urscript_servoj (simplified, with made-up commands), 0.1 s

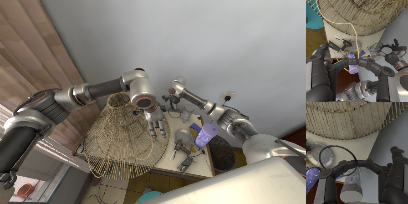R joints 46 36 -49 95 58 -100 44, 615 -295 138, 1 6 -100, 100 -2 1, 0, tips 0 -10 129, 23 86 141, 0 5 131, -23 86 141. L joints 82 7 -79 103 -106 83 76, 414 -125 310, 15 -33 -93, 93 -27 24, 0, tips 0 9 129, 23 -77 145, 0 -3 131, -23 -78 145. Torso joints 767. Base. Head -14 45. Camera 129 -19 740, 69 -17 -71, -24 -97 0
right: servoj([0.7981, 0.6302, -0.8503, 1.6628, 1.0126, -1.7427, 0.7679])
right: rq_move(255)
right: set_thumb([0.000, -0.010, 0.129])
right: set_index([0.023, 0.086, 0.141])
right: set_middle([0.000, 0.005, 0.131])
right: set_ring([-0.023, 0.086, 0.141])
left: servoj([1.4237, 0.1212, -1.3797, 1.8027, -1.8520, 1.4429, 1.3293])
left: rq_move(255)
left: set_thumb([0.000, 0.009, 0.129])
left: set_index([0.023, -0.077, 0.145])
left: set_middle([0.000, -0.003, 0.131])
left: set_ring([-0.023, -0.078, 0.145])
set_torso([0.767])
set_base([0.000, 0.000, 0.0000])
set_head([-0.2442, 0.7844])

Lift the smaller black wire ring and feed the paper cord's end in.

right: servoj([0.7665, 0.6468, -0.8033, 1.7494, 1.0290, -1.7740, 0.9531])
right: set_thumb([0.000, 0.004, 0.119])
right: set_index([0.023, 0.084, 0.142])
right: set_middle([0.000, -0.016, 0.114])
right: set_ring([-0.023, 0.084, 0.142])
left: servoj([1.4332, 0.1336, -1.3693, 1.7719, -1.8501, 1.4417, 1.3112])
left: rq_move(254)
left: set_thumb([0.000, 0.003, 0.125])
left: set_index([0.023, -0.078, 0.145])
left: set_middle([0.000, 0.007, 0.124])
set_base([0.000, 0.000, -0.0001])
set_head([-0.2428, 0.7837])
